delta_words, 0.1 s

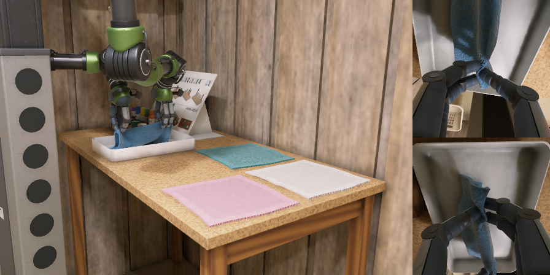R -158 278 1429, 0 100 0, 62 0 -78, 1, tips 0 -9 142, 12 9 145, -12 10 145. L -292 277 1323, -2 100 3, 63 3 -78, 0, tips 0 6 142, 12 -9 145, -12 -9 145. Base. Camera 1167, 0 22 97, 100 -1 0

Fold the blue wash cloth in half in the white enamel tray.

R left 7 up 20 away 12 tipnear 1 cw 2 close 1t500508496i500492497m500492497 L left 10 up 20 away 16 tipnear 1 cw 2 tipright 1t500491496i500508497m500508497 B500500500
